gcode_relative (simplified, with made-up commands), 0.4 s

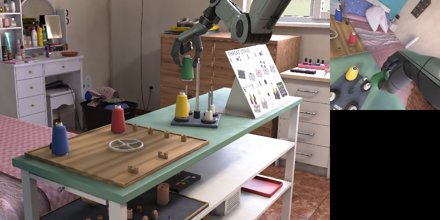R 648 -370 225, 0 0 -100, 89 46 0, 35, tips 20 27 149, 31 81 150, 9 82 150, -13 52 67. Base. Camera -245 1083 464, 55 -80 -25, -82 -57 1

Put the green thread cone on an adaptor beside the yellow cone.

G91 G1 X0.2 Y-0.1 Z-7.9 A0.0 B0.0 C0.0 S20.8
